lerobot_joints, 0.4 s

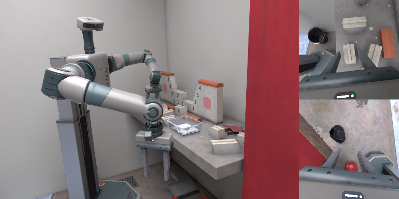R joints 108 73 -127 88 -84 71 113, 541 -608 100, 0 0 -100, -98 18 0, 67. L joints 101 66 -125 136 -98 92 18, 337 416 96, -25 32 -91, 79 62 0, 68. Torso joints 725. Base. Camera 687 -1363 592, -19 95 -25, 98 18 -6
{"right_j1.pos": 107.8, "right_j2.pos": 73.0, "right_j3.pos": -126.5, "right_j4.pos": 87.8, "right_j5.pos": -84.2, "right_j6.pos": 70.8, "right_j7.pos": 112.7, "right_grip.pos": 53, "left_j1.pos": 101.0, "left_j2.pos": 65.9, "left_j3.pos": -125.2, "left_j4.pos": 135.9, "left_j5.pos": -97.7, "left_j6.pos": 92.3, "left_j7.pos": 18.4, "left_grip.pos": 53, "t1.pos": 724.8, "forward.pos": 0.0, "left.pos": 0.0, "turn_left.pos": 0.0}

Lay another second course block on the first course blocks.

{"right_j1.pos": 107.5, "right_j2.pos": 73.1, "right_j3.pos": -126.2, "right_j4.pos": 87.8, "right_j5.pos": -84.3, "right_j6.pos": 70.9, "right_j7.pos": 112.7, "right_grip.pos": 53, "left_j1.pos": 93.3, "left_j2.pos": 64.9, "left_j3.pos": -124.4, "left_j4.pos": 133.5, "left_j5.pos": -103.8, "left_j6.pos": 89.2, "left_j7.pos": 18.8, "left_grip.pos": 53, "t1.pos": 725.4, "forward.pos": -0.1, "left.pos": 0.0, "turn_left.pos": 0.0}
